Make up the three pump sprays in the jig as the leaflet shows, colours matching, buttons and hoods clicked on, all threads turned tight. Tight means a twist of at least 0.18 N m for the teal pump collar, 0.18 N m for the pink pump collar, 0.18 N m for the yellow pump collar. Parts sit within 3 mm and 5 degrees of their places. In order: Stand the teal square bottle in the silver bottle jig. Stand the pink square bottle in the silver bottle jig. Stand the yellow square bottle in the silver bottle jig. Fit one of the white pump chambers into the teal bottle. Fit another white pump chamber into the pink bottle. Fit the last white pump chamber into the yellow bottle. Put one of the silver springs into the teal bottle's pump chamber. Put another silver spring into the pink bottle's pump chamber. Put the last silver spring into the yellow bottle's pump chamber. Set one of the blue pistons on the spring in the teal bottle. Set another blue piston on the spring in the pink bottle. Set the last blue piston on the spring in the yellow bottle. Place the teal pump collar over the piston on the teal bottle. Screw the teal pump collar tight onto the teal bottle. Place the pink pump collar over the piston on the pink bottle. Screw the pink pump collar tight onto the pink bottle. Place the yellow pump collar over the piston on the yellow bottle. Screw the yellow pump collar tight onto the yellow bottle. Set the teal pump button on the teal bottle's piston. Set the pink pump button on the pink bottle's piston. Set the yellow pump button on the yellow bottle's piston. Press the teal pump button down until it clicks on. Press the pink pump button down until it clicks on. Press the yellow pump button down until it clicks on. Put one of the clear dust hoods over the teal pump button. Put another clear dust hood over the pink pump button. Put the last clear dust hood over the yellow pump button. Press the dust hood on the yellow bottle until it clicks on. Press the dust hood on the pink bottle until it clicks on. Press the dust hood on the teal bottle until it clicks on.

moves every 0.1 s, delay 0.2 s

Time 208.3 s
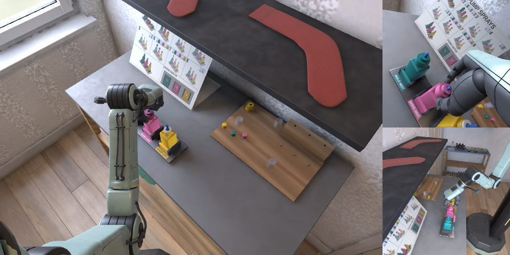C557 R460688391501600499523500597022t520528648i520585650m508553583r487548574e455670285

R501499501500463501500m500500503
R500500501500462501500m500500502
R500500501500461501500
R500499501499460501500
R500499501499461501500
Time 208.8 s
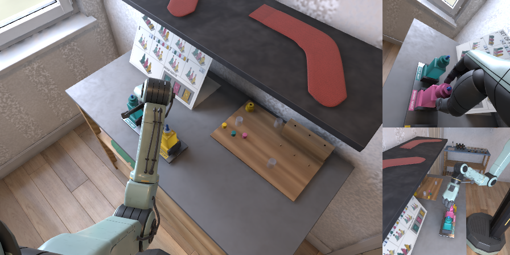C557 R460688391501600501453500588022t520527648i520585650m508552589r487548579e463668289

R500499500499464501500
R500499500499473501500
R500499500499487501500
hold
hold
